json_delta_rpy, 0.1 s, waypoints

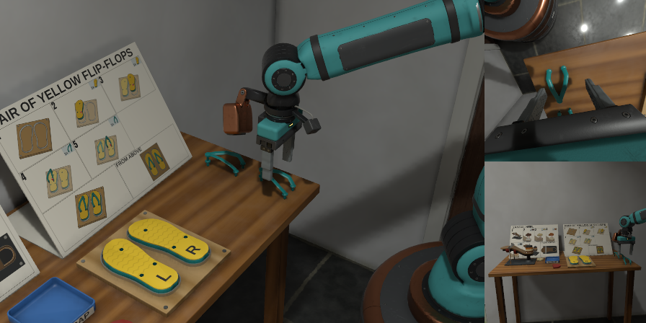R 496 190 82, 1 1 -100, 14 99 1, 75. Camera 108 1208 827, 35 -75 -56, -90 -43 1

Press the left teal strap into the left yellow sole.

{"arm": {"position": {"x": -6.1, "y": -15.2, "z": -16.1}, "rotation": {"roll": -0.4, "pitch": 0.0, "yaw": 0.0}}}
